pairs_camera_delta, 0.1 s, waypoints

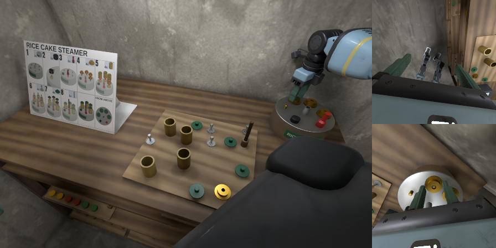R 435 -109 709, 0 71 71, 86 -37 36, 43. L -292 143 202, 0 71 71, 62 -56 55, 110. Base. Head -36 45. Camera 535, 0 -71 -71

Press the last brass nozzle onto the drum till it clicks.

R: position x=-13 y=-12 z=-29 rotation rx=+0.3 ry=-0.1 rz=+0.4 | L: position x=+1 y=+0 z=+0 rotation rx=+0.0 ry=+0.1 rz=+0.1 | base forward=+0 left=+0 turn_left=+0.0 | head pan=+0.7 tilt=-0.2
